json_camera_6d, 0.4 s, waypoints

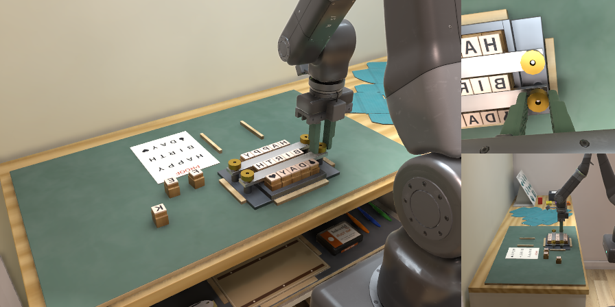R 192 -18 899, 3 85 52, 87 -27 40, 25. Base. Camera 528, -3 -85 -52
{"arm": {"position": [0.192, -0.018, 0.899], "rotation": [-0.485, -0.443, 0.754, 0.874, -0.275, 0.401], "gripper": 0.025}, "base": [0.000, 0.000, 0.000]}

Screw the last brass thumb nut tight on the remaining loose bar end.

{"arm": {"position": [0.192, -0.018, 0.899], "rotation": [0.368, -0.494, 0.788, 0.930, 0.171, -0.327], "gripper": 0.000}, "base": [0.000, 0.000, 0.000]}
